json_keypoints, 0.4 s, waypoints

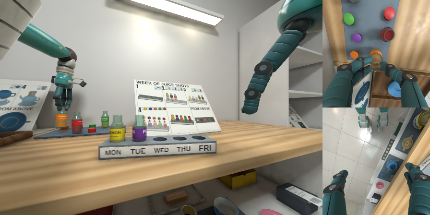R 371 14 130, 0 0 -100, 0 100 0, 126, tips 0 -75 146, 12 74 147, -12 74 147. L 175 723 127, -7 3 -100, -37 -93 0, 16, tips 0 17 145, 12 -16 147, -12 -16 146. Base. Head 46 0. Camera 159 65 124, 70 72 0, 72 -70 0
{"right": {"points": [371.2, 14.1, 249.7, 371.4, -59.0, 129.7, 371.5, 87.1, 129.6], "thumb": [0.0, -74.9, 145.6], "index": [11.5, 73.6, 146.7], "middle": [-11.5, 73.6, 146.7]}, "left": {"points": [184.1, 719.2, 246.2, 168.8, 706.4, 126.5, 182.1, 739.6, 126.6], "thumb": [0.0, 17.1, 145.4], "index": [11.5, -15.6, 146.7], "middle": [-11.5, -16.0, 146.2]}, "base": [0.0, 0.0, 0.000], "head": [0.799, 0.000]}

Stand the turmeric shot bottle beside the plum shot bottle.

{"right": {"points": [371.2, 13.9, 249.7, 371.4, -59.2, 129.7, 371.4, 86.9, 129.7]}, "left": {"points": [197.9, 685.4, 324.7, 184.9, 679.7, 205.1, 192.9, 698.1, 205.0], "thumb": [0.0, 1.0, 138.3], "index": [11.5, -2.6, 141.7], "middle": [-11.5, -5.0, 142.2]}, "base": [0.0, 0.1, 0.000]}
